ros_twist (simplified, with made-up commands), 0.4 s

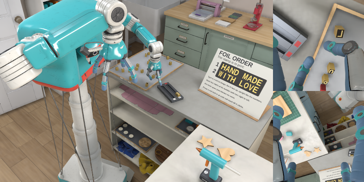R 380 -300 524, 0 0 -100, 0 100 0, 126, tips 0 -73 123, 72 0 123, 0 72 123, -72 0 123. L 320 373 70, 1 0 -100, -72 -70 0, 27, tips 0 20 123, 92 0 112, 0 -20 123, -94 0 110. Base. Camera 699 -923 990, -29 74 -61, 93 36 1

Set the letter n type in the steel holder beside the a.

right_twist: {linear: {x: 0.000, y: 0.000, z: 0.000}, angular: {x: 0.00, y: 0.00, z: 0.00}}
right_gripper: {position: 0.126}
right_thumb: {thumb_x: 0.000, thumb_y: 0.000, thumb_z: 0.000}
right_index: {index_x: 0.000, index_y: 0.000, index_z: 0.000}
right_middle: {middle_x: 0.000, middle_y: 0.000, middle_z: 0.000}
right_ring: {ring_x: 0.000, ring_y: 0.000, ring_z: 0.000}
left_twist: {linear: {x: -0.225, y: 0.071, z: 0.003}, angular: {x: 0.01, y: 0.00, z: -0.08}}
left_gripper: {position: 0.027}
left_thumb: {thumb_x: 0.000, thumb_y: 0.000, thumb_z: 0.000}
left_index: {index_x: 0.002, index_y: 0.000, index_z: -0.003}
left_middle: {middle_x: 0.000, middle_y: 0.000, middle_z: 0.000}
left_ring: {ring_x: 0.000, ring_y: 0.000, ring_z: 0.000}
cmd_vel: {linear: {x: 0.000, y: 0.000}, angular: {z: 0.000}}
